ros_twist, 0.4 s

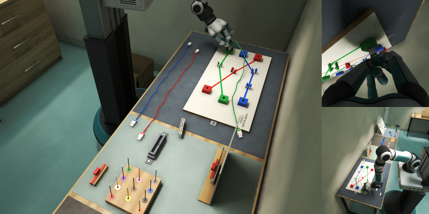R 539 112 844, 74 -13 -67, 66 -6 75, 21, tips 0 29 98, 8 4 142, 6 -12 116, -5 -13 115, -9 4 143. Base. Camera 511 -1080 1582, -19 65 -73, 96 28 -1

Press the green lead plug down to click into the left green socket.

twist: {linear: {x: -0.005, y: -0.001, z: -0.006}, angular: {x: 0.00, y: 0.00, z: 0.00}}
gripper: {position: 0.026}
thumb: {thumb_x: 0.000, thumb_y: 0.000, thumb_z: 0.000}
index: {index_x: 0.000, index_y: 0.000, index_z: 0.000}
middle: {middle_x: 0.000, middle_y: 0.000, middle_z: 0.000}
ring: {ring_x: 0.000, ring_y: 0.000, ring_z: 0.000}
little: {little_x: 0.000, little_y: 0.000, little_z: 0.000}
cmd_vel: {linear: {x: 0.000, y: 0.000}, angular: {z: 0.000}}
